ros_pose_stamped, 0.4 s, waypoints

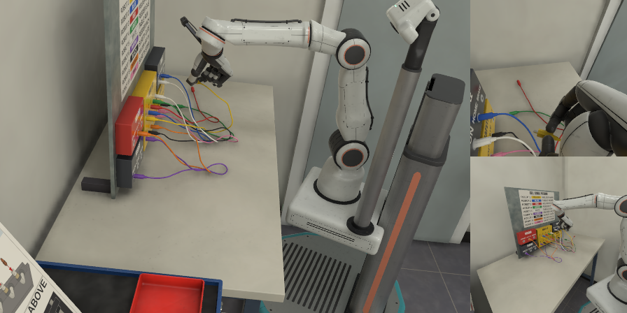R 604 101 192, 45 5 -89, -19 -97 -15, 0, tips 24 53 154, 26 80 156, 9 64 89, -14 61 80, -31 59 72. Base. Camera -102 1474 918, 30 -78 -55, -90 -42 11
pose: {position: {x: 0.6041, y: 0.1008, z: 0.1923}, orientation: {x: -0.966, y: 0.112, z: -0.227, w: 0.053}}
gripper: {position: 0.0000}
thumb: {thumb_x: 0.0242, thumb_y: 0.0526, thumb_z: 0.1537}
index: {index_x: 0.0259, index_y: 0.0797, index_z: 0.1561}
middle: {middle_x: 0.0091, middle_y: 0.0642, middle_z: 0.0890}
ring: {ring_x: -0.0140, ring_y: 0.0611, ring_z: 0.0795}
little: {little_x: -0.0311, little_y: 0.0594, little_z: 0.0721}
base: {forward: 0.0000, left: 0.0000, turn_left: 0.000}

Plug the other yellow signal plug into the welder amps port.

pose: {position: {x: 0.5858, y: 0.2018, z: 0.1921}, orientation: {x: -0.970, y: 0.020, z: -0.220, w: 0.099}}
thumb: {thumb_x: 0.0272, thumb_y: 0.0666, thumb_z: 0.1478}
index: {index_x: 0.0289, index_y: 0.0657, index_z: 0.1492}
ring: {ring_x: -0.0142, ring_y: 0.0615, ring_z: 0.0793}
little: {little_x: -0.0304, little_y: 0.0591, little_z: 0.0718}
